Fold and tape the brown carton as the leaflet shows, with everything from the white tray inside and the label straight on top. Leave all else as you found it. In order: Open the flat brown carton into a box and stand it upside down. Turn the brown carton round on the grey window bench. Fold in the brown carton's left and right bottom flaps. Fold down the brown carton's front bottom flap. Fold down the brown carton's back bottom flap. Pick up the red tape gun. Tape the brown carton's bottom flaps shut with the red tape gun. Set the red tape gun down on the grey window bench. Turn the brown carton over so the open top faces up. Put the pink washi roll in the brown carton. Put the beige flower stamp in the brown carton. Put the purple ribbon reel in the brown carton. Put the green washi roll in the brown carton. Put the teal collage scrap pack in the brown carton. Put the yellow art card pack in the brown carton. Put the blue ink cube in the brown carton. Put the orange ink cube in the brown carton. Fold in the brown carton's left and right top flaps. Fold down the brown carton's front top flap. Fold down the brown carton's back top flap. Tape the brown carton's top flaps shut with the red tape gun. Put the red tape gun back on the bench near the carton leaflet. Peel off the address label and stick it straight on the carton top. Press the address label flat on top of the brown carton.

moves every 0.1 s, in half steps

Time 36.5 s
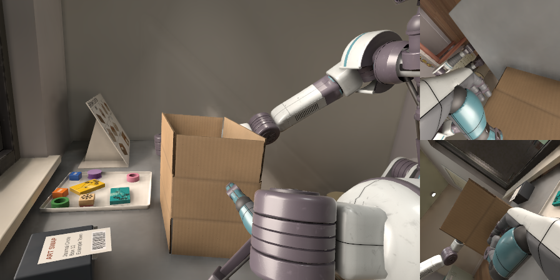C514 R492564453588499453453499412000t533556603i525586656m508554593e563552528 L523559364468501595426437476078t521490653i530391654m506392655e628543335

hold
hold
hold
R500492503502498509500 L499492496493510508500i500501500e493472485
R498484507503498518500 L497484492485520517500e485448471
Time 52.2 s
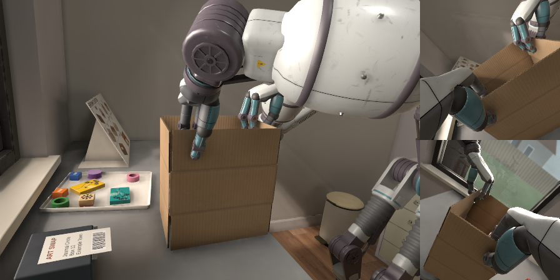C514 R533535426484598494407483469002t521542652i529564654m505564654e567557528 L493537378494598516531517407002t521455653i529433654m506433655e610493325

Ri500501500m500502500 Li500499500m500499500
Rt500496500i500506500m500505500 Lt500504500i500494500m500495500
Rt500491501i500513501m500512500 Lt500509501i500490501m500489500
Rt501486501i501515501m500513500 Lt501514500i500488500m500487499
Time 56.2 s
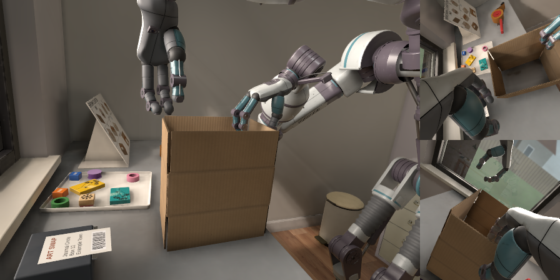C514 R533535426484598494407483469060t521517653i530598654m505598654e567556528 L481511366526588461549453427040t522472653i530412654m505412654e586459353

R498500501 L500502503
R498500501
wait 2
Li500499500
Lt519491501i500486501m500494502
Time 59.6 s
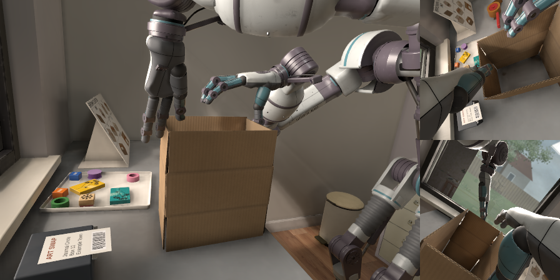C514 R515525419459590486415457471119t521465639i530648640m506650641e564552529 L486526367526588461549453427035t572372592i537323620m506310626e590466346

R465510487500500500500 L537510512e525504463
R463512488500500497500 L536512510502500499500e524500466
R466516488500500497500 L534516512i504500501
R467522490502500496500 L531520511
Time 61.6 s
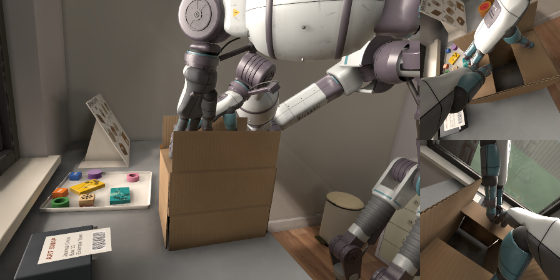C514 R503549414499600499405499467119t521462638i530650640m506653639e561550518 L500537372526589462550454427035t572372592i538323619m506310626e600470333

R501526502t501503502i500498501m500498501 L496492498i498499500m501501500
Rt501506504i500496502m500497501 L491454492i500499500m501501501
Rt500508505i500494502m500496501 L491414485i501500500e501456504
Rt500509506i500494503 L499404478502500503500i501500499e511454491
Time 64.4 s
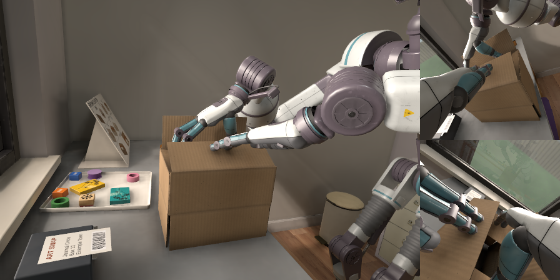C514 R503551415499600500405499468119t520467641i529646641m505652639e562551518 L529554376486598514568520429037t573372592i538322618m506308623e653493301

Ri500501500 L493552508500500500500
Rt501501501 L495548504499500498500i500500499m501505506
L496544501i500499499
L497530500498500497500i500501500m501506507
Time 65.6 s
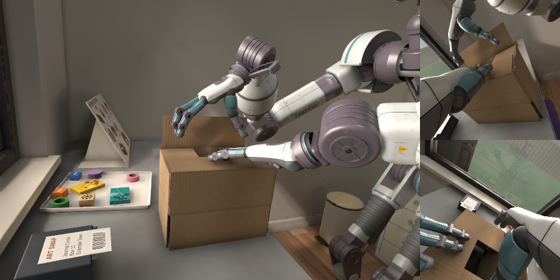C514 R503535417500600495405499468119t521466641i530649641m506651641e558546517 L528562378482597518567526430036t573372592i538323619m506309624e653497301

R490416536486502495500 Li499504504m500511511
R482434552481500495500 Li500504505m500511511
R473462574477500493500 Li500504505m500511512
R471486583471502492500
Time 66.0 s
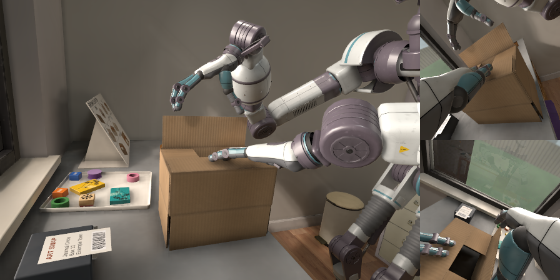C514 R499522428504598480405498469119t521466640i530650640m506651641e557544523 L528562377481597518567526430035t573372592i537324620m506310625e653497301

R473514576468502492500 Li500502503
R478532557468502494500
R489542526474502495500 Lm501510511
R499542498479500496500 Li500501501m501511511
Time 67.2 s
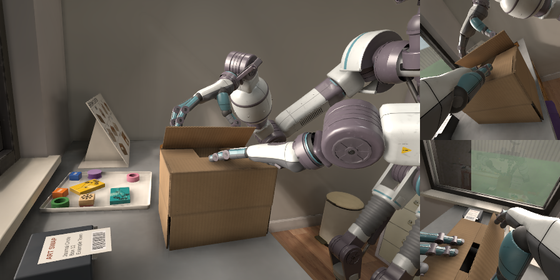C514 R501538422509591460405497470119t521464639i530650640m506651641e570560527 L528562377481596519567527431035t573372592i537323620m506310626e654498301

R507548467507500502500t503501500i501500500
R505550474505500504500i500501500 L500516500
R505548481506502505500t501501501i500501500 L500506500490502487500i501500500
R505542486 L502494499
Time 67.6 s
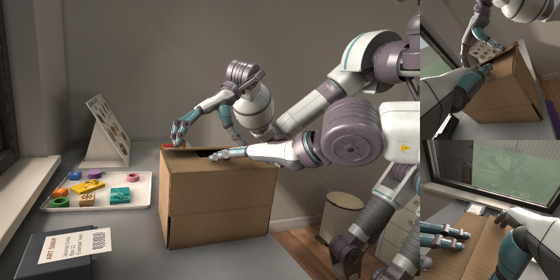C514 R502546417508593465405497470119t522465639i530650640m506651640e572562524 L528561377482597518567525430034t573372592i538324620m506311627e654497301

R502532493502502503500 L500478500490502487500
R501526494501500502500m499499501 L501462502489502489500i500499500
Rt499501500 L500448507489504489500m503507506e478458501
R499516498502500499500t499502501 L499446516491502492500m503505505e477458503
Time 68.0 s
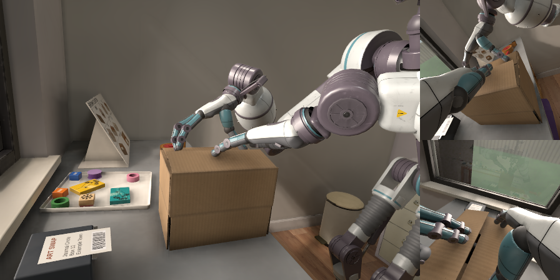C514 R503548417506594465405495470119t523464639i530650640m507651640e573563525 L529552378487598513568518429030t573372592i538322620m506320635e652492301

Rt498503501m498498502 L498454527492502493500m503503503
Rt498502501 L495470536496502495500m502500501
Rt498501500 L492492542502502499500m501499499
Rt498500500 L491516537505500504500m500497497
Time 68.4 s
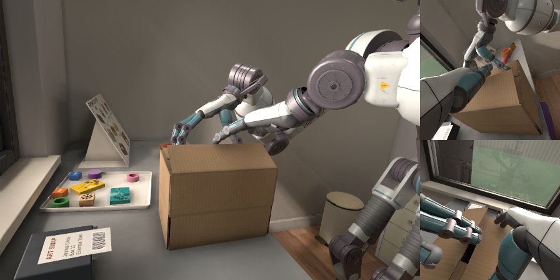C514 R503548417506594466405495470119t522464639i530650640m507651640e573563525 L528547386489599513568517428030t573372592i538323620m508320636e647488302

Rm497497502 L490540530509500508500m500496496
Rt497499499 L488552524511500511500m499493492
Rt497499499 L489560519514500512500m499493492e505540504
R499516498t497499499 L491560515515500513500
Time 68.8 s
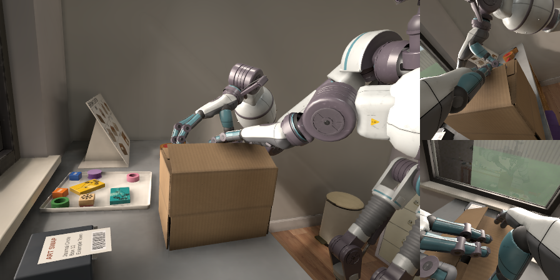C514 R503548416506594466405495470119t522464638i530650640m506651641e573563525 L526557392481596521566529430034t573372591i538323620m507312627e647495303

Rt497498499 L492558509513500513500m499497497
Rt497498498 L492554506511500511500m499499499
Rt497497498m498497502 L494548505509500508500
L494542502508500507500
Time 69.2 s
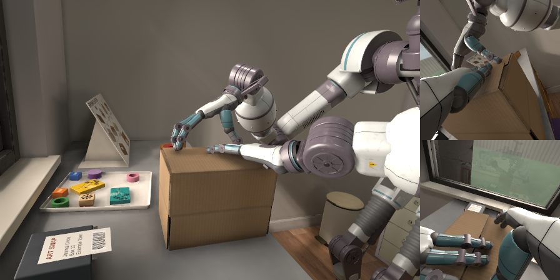C514 R503548416505594466405495471119t521462637i530650640m506651641e573563525 L524566394474592529563539433035t572371591i538322619m506309624e649505304

Rt497498499 L496528498i500499498
Li499499499m500502502
Rt497498498 Li499501501m500503504
L498512497i499502502
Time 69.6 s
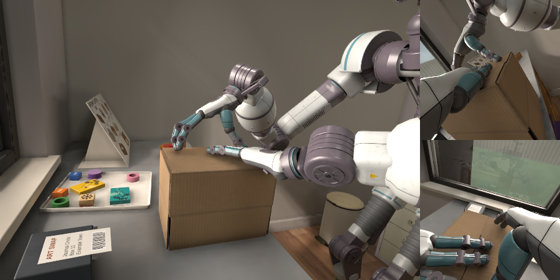C514 R503548416505594466405494471119t520460636i530650640m506651641e573563525 L524567394472591531562542434037t572371591i538320617m506308622e650509305

R497510502t499502501i500496503m499496503 Li499504504
R494486512t501508506i500493505m500494505 L498514497t500501502m500504505
R488464524t501512508 L498516497m500505506
R484456538502500496500t501513508i500494504m500493504 L500518497i499504504
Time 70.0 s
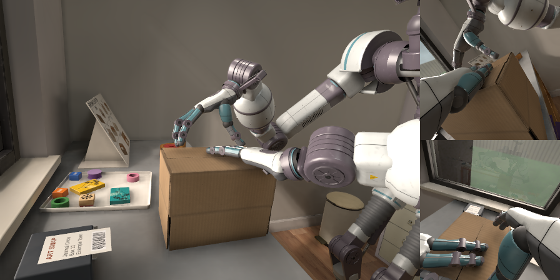C514 R502543420506594466405495470119t521469642i530644645m506646645e572562525 L524567394471591531562542434037t573372592i538321617m507308624e651509305

R480468553503502498500t501507505i500497501m500498500 Lt501502501i499504505m499505506
R475488569504504499500t500507503i499491503m500495501 L499520496m499506507
R469504582507504500500t500494496i500499501m500498502 Lt500502501
R465520592509504498500t500496497 Lt502502502i499504505
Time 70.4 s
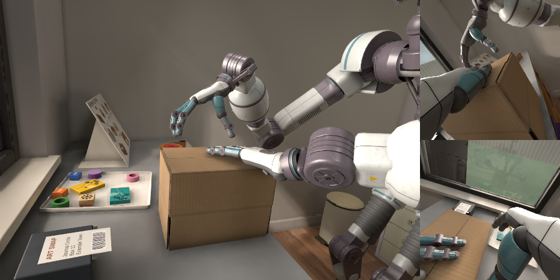C514 R496541435506595469404497473119t521473644i530639647m506641647e570559533 L524567394471590532562543434036t571372592i538322618m507309624e651510305

R463528599508504501500t501500500e513490576 L500520497t505502501i499505505m499506507
R462532602508506501500t500507503i500497501m500498500 Lt505502501i499505505
R462530602510506500500t500516506i499489504m500494502 Lt503502501i499505505m499507507
R463530599510504500500t499500500i500501499m500501500 Lt502501501i499505506
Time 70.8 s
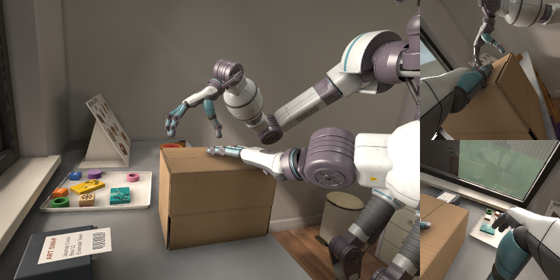C514 R489546457504597475403498476119t521482648i530634650m506638649e573557549 L524567394471590532562543434036t574373592i538322619m507310625e651510305

R461530600508504501500t500501500i500501500m500500501 Lt500500501m499507507
R462530602508506501500t500493498i500507498m500503499
R464532601510506500500i500503499 Lt498500501m499507508
R464532601510506500500
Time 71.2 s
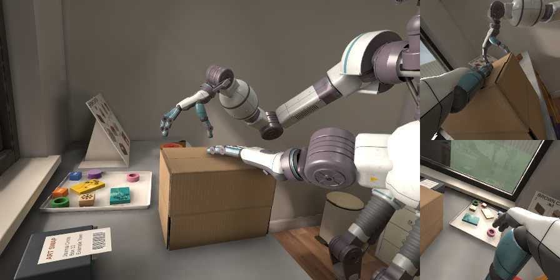C514 R482551476503598480402499479119t521476646i530640648m506641648e578554562 L524567394471590532562543434036t574373592i537322619m506310625e651510305

R463532599510506500500 L499520496t498500501
R461530600508506501500 Lt498500501i500505506
R464530601508504501500
R462530602508504501500 Lm499508508
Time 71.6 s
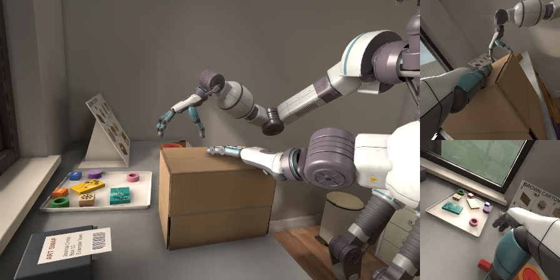C514 R474558500502599487402499483119t521476646i530641647m506641648e582551573 L524567394471590532562543434036t572372592i537322619m506310625e651510305

R464532601510506500500 Lt498499501
R464530601510506500500
R464530601510506500500 Lm500507508
R464532601508506501500 Lm500508509
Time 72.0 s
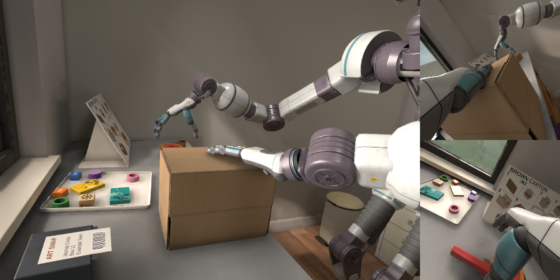C514 R466564522501600493401501487119t521476646i530641647m506641648e585547581 L524567394470590532562544434035t572372592i537322619m506310625e651510305

R461530600510506503500 Lm500508509
R461532600511504501500
R467528591508504501500 Lt499500500i501505505
R480518556
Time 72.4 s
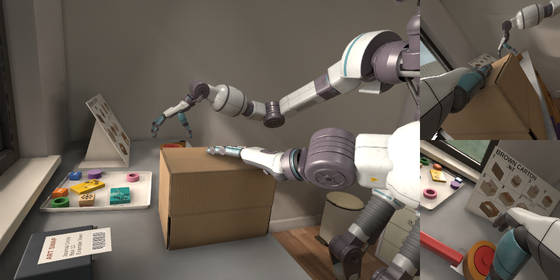C514 R459569542500600499401500490119t521476646i530641647m506641648e587543586 L524567394470590532561544434035t572372592i537323619m506310626e651510305

R492508519503502500500
hold
Lt499500501
hold
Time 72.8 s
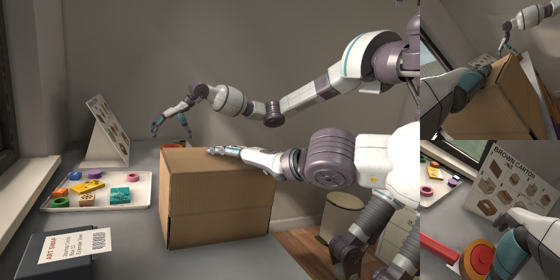C514 R459570543500600500400500490119t521476646i530641647m506641648e587543587 L524567394470590532562544434034t572372591i538323619m506310626e651510305

hold
R498504497 Lt500500501
hold
hold
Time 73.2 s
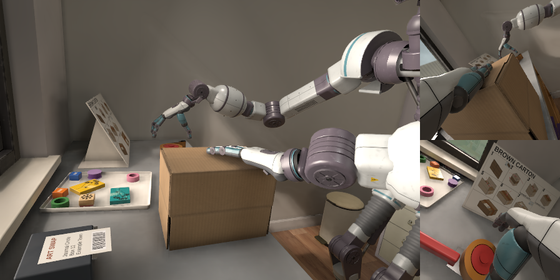C514 R459570543500600500400500490119t521476646i530641647m506641648e587543587 L524567394470590532562544434035t572372591i538323619m506310626e651510305

Lt501501501
R497502500 Lt500501501
Rt500501500
R496516498t500505503i500496503m500496503 Lt500501502
R496538498t500506503i500495503m500495503
R496556498i500494503m500495503
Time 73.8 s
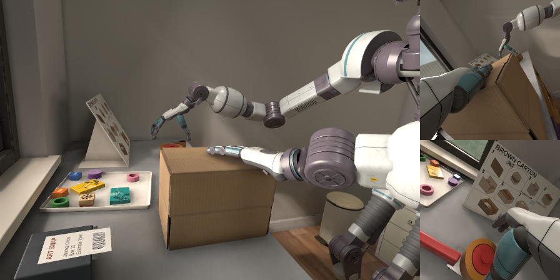C514 R458573543500600500400500490119t521479648i530638649m506638650e587544586 L524567394470590532562544435035t572372592i538323619m506310626e651510305

R497558500t500504502i500494503m500495503
R496556498i500496503m500495503 Lt501501501
R499556498t500502502i500496503m500495503
R499544498t500503502i500494503m500495502
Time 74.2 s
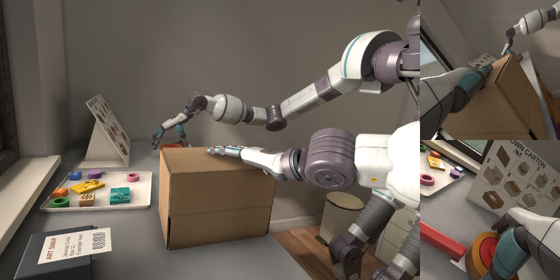C514 R458585542500600500400500490119t521483650i530632653m506632654e589548584 L524567394470590532562544435035t573372592i538323619m506310626e651510305

Rt500504502i500494502m500494501 Lt501501500i500504505
Rt500507502i500495501m500495500
Rt500501501i500501500m500496500 Lt500501500
R499502498m500496499 Lt500500501
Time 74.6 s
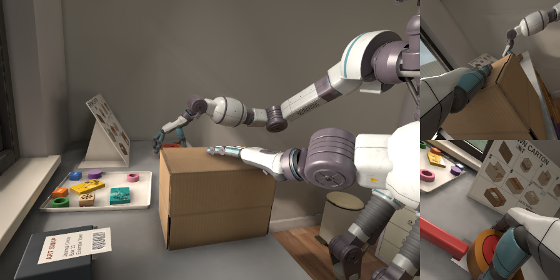C514 R458587543500600500400500490119t521486652i530625655m506626655e590549584 L524567394470590532562544434035t572372592i538323620m507310626e651510305

Rm500496500 Lt503501501i499504504m499509509
Rm500495500 Lt502501501
Rm500495500 Lt500500501
Rm500495500 Lt500500501
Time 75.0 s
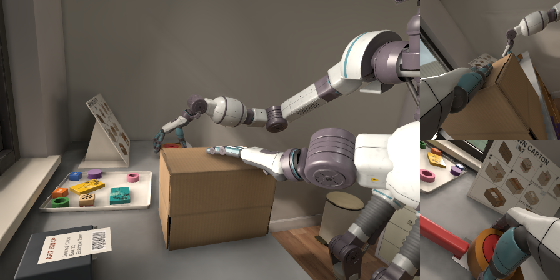C514 R458587543500600500400500490119t521484651i530628654m506620654e590549584 L524567394470590532562544434035t574372592i537323619m506310626e651510305

Rt500505502m500500501 Lt499500501
Rt500516505i500492502m500497500 Lt501501501
Rt500527506i500485504m500492500 Lt500500501
Rt501533505i500480504m500488499 Lt501501501
Rm500489500
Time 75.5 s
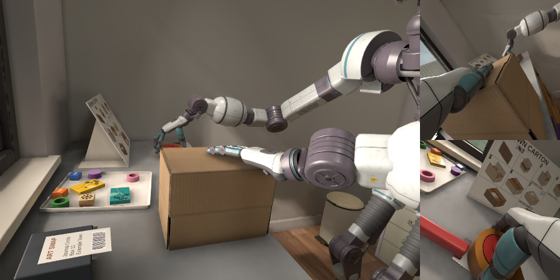C514 R458587543500600500400500490108t522492654i530623656m506619655e590549584 L524567394470590532562544434035t575373592i537323619m506311626e651510305

Ri499483503 Lt499500501
Rt500526504m500488500 Lt501501501
Lt500501501m499508509
hold
Lt498500501
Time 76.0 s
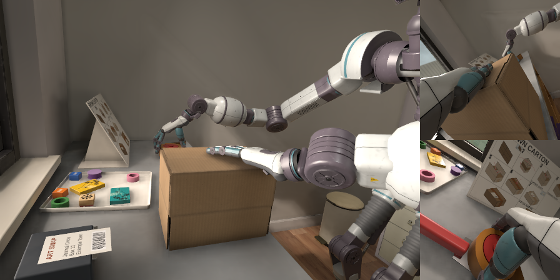C514 R458587543500600500400500490108t522492653i530622656m505619655e590549584 L524567394470590532562544434035t573372592i537323619m506310626e651510305

Lt498500501
R499492498500498500500
R500474497500496500500
R504462495501490502500t499527504m501487500 Lt498500501i500504505
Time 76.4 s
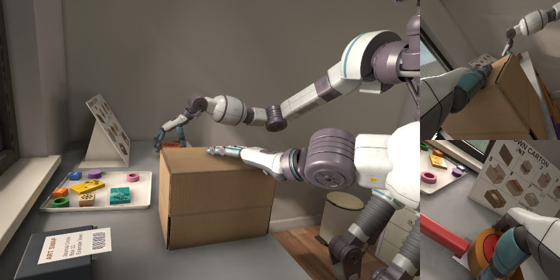C514 R458584542500600500401500488108t522492654i530622656m505619655e590548584 L524567394470590532561544434035t572372592i537323619m506310626e651510305

R508464491501482502500 Lm500508508
R515476486500476500500
R516486485497470500500 Lt498500501i500504504
R519494485499464498500 Lm500508508
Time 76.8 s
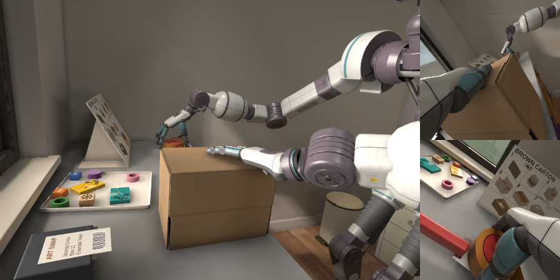C514 R462579540499600500405499469108t521493654i530622656m505619655e590545588 L524567394470590532561544434035t571372592i537323619m506310626e651510305

R521500484499462498500
R521502481499464498500 Lt498500501
R521500481499464498500t498526504
R521498481499462498500
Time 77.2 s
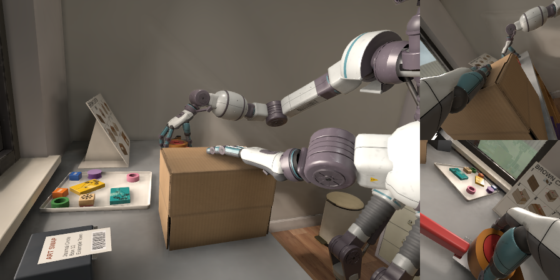C514 R466580536500600500415500448108t521492654i530622656m505619655e591543591 L524567394470590532561544434034t570371592i538323619m506310625e651510305

R522500483499462498500
R522500483499464498500 Lt499500501
R521500481499464498500 Lm499508509
R521498481499464498500
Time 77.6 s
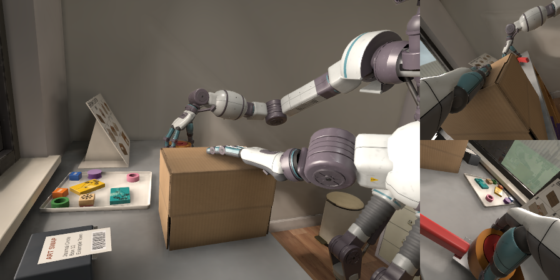C514 R472580532500600500435500424110t520491653i530622656m505620655e591541592 L524567394470590532562544434034t570371592i537323619m506310625e651510305

R521498481500462500500t500527504 Lt500500501
R521498481500462500500 Lt501500500m500509509
R521500481500464497500 Lt502501500i501504505
R519500483500464497500
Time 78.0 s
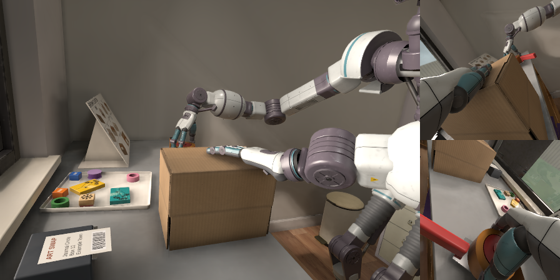C514 R476579529499600500454500411106t520494654i530622656m505619655e589540591 L524567394470590532562544434034t571371591i538323619m506310626e651510305

R520500480499464498500
R520498480499464498500 Li500504504
R523500480500462497500 Lt500501501
R521498481502462499500 Lt500500501
